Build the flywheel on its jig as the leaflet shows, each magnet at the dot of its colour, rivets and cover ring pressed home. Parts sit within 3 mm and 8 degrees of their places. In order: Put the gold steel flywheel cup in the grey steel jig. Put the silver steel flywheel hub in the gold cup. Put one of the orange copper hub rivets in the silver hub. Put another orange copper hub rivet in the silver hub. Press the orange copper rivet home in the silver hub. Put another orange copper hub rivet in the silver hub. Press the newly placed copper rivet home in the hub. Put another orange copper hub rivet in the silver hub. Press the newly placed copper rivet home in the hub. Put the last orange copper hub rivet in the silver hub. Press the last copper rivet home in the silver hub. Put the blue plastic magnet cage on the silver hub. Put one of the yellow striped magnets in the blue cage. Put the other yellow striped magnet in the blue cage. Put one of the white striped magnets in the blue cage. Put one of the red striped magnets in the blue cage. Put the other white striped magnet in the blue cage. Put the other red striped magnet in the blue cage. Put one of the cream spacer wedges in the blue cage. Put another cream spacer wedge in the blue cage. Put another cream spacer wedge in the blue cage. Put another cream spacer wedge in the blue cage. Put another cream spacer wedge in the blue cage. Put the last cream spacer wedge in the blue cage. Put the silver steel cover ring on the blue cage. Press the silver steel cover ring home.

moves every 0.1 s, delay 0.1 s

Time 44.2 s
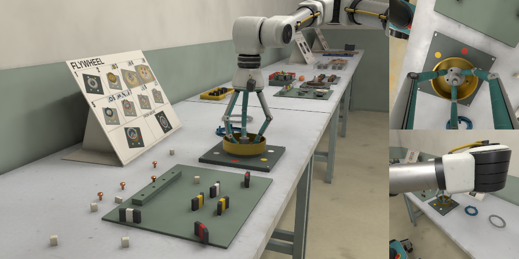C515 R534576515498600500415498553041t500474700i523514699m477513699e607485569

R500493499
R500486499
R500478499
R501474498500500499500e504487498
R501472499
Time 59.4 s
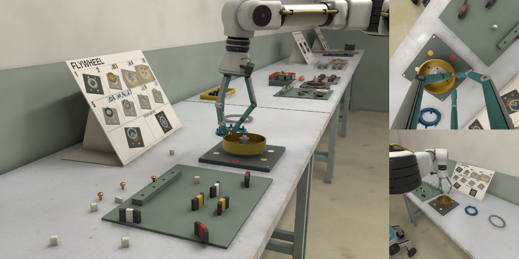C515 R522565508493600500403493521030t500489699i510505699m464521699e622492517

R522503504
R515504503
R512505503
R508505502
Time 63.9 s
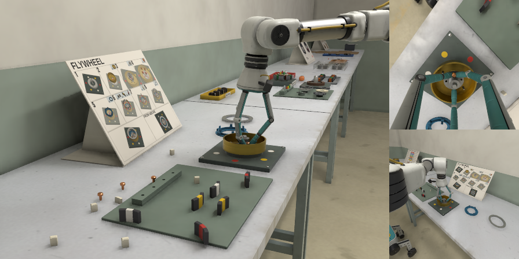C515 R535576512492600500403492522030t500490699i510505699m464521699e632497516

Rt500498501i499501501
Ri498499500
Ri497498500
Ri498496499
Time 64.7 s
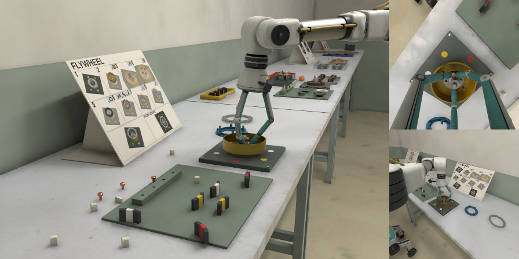C515 R535576512492600500403492522030t500489700i510505699m464521699e632497516

Ri499499499
Rt500498501i497500500
Ri496501500
R501500498t500499501i496502501
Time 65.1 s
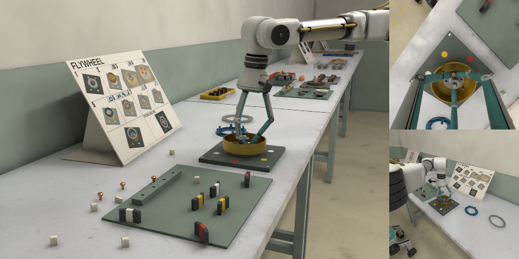C515 R535576512492600500403492522031t500489700i510505699m464521699e632497516

hold
Ri499500500
Ri501497499
Rt500498500i504497499
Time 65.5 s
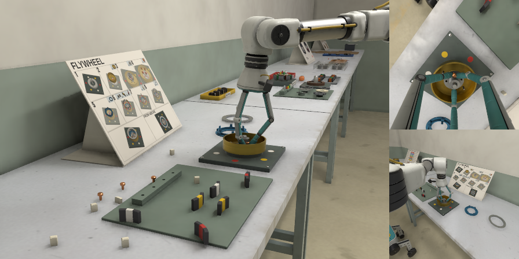C515 R535576512492600500403492522029t500489700i507507700m464521699e632497516

Ri505497499
hold
Rt500498500i500499500
Rt500498501i498501500
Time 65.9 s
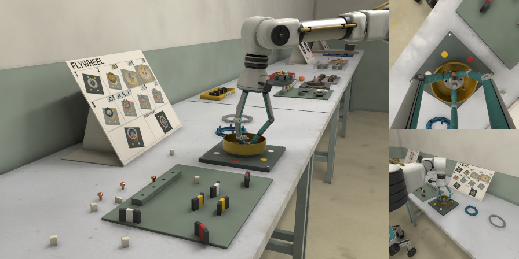C515 R535576512492600500403492522031t500489699i513504699m464521699e632497516

Ri497501500
Rt500494501i502503500
Rt500495501
Rt500496500
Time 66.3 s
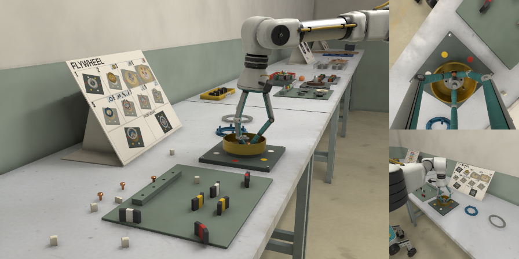C515 R535576512492600500403492522032t500488699i512506699m464521699e632497516

Rt500495501
Rt500495501
Rt500494502
Rt500494502
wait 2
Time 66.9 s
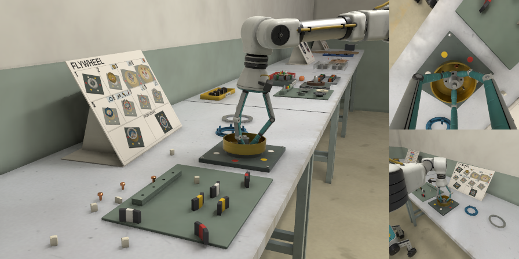C515 R534576512492600500403492522036t500485700i514507699m464521699e632497516

R501500499
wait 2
R501497499
R501494499t500496501
R501491499
R500489499t500502499
R500484499t500503499
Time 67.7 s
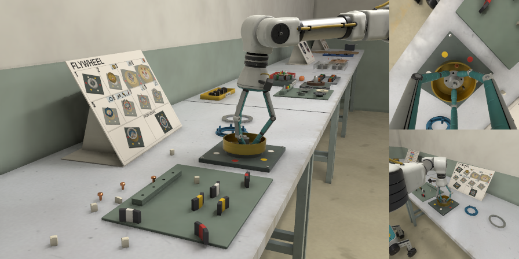C515 R535575512492600500403492522039t500481701i514507699m464521699e633497516

R500480499t500503499
R500476499t500502500
R500476498500499500500
R500483498500493500500
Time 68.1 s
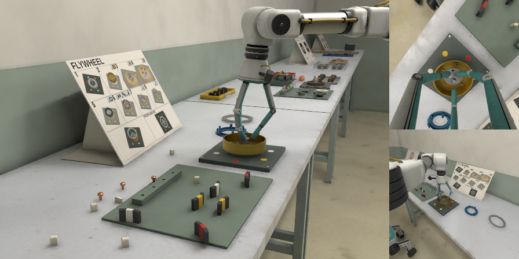C515 R535569512492600500403492522036t500484700i514507699m464521699e633496516

R500491497500486500500
R500496497501480500500
R501498497501478500500
R501499497501477499500
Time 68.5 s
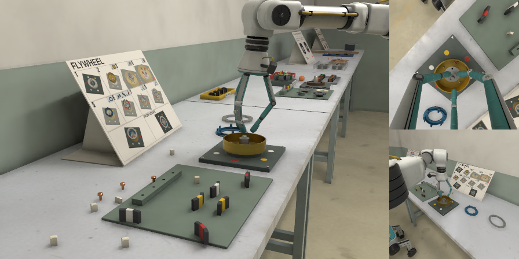C515 R534565512492600499401492510036t500484700i514507699m464521699e633495516

R501499497500477499500
R500499496500477499500
R500499496500477500500
R501499496501477500500e499497500
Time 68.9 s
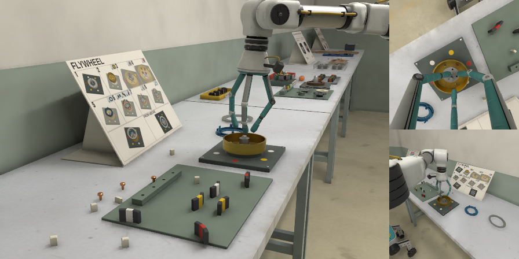C515 R535565511493600497402493483036t500484700i514507699m464521699e632495516

R501499497501477500500
R500498497501477500500
R500498497500477500500
R500499497500477500500
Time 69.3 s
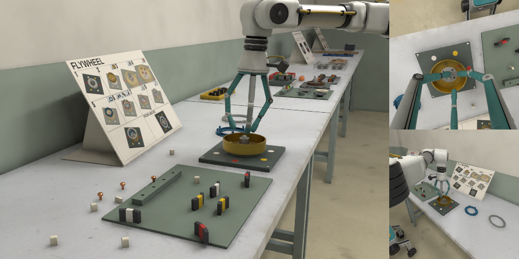C515 R535565510494600497409493460036t500484700i514507699m464521699e631494516

R500498496500477500500
R500498496501477500500
R500498496501477499500
R500499497501478499500
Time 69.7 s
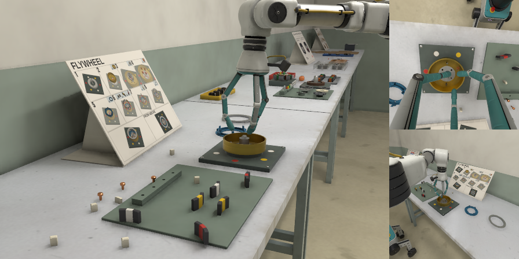C515 R535565509495600495425493434036t500484700i514507699m464521699e631494516

R500499497501478499500
R500499497500478500500
R500498496500477500500
R500498496500477500500
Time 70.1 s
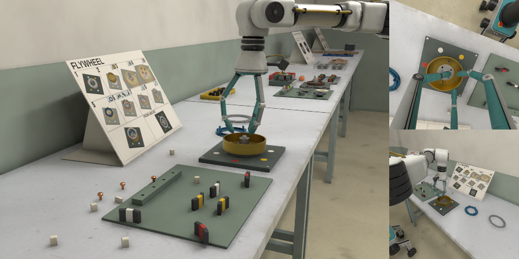C515 R535565508497600495445494417036t500485700i514507699m464521699e629494516

R501498496501477500500e497496500
R501499496501477500500
R501498496501477500500
R500499496501477500500
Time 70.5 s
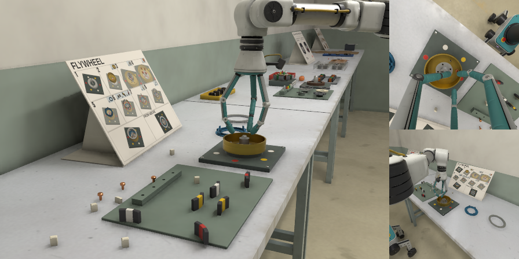C515 R535565508499600495469494405036t500484700i514507699m464521699e628493516

R499499497500477499500
R500498497500477499500
R500498496500477500500
R500498496501478500500
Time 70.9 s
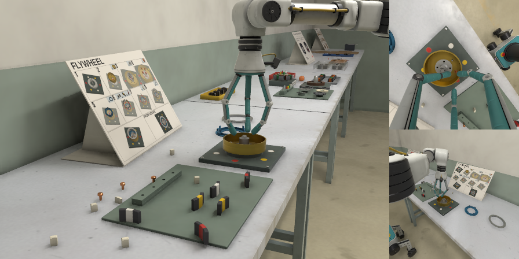C515 R535565507501600495496495400036t500484700i514507699m464521699e626493517

R500498496501478500500
R500498496501477500500
R500499496500477500500
R501499496500477500500
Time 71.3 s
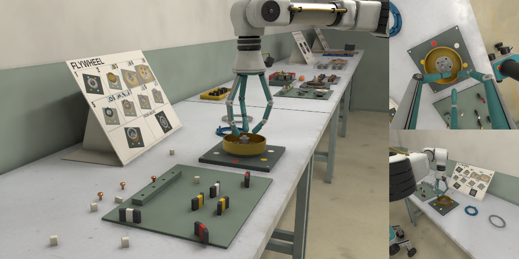C515 R535565506502600496522495403036t500484700i514507699m464521699e625493517

R500499496501477500500e497497500
R500499496501477500500
R500498496501477500500
R501499497500478499500
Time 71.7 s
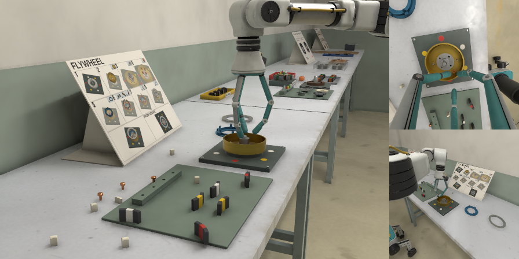C515 R535565505503600497548496412036t500484700i514507699m464521699e624493517

R501499497500478499500
R500499497501477500500
R500498496501478500500
R500498497501484500500
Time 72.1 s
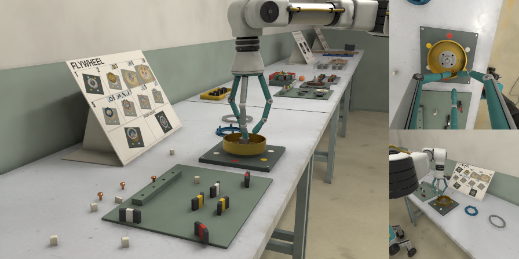C515 R535565505505600498569496428036t500484700i514507699m464521699e623493517

hold
hold
hold
hold
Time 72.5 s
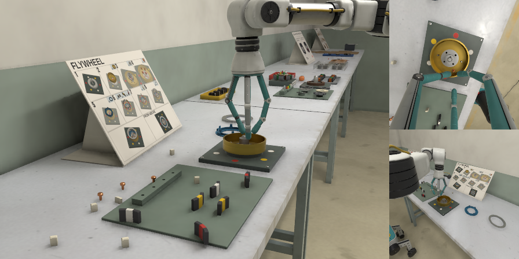C515 R535565505505600500579496438036t500485700i514507699m464521699e623493517

R501498497500493500500
R501498497500485500500
R501498496500479500500
R500499496500479500500
R500503497500485500500
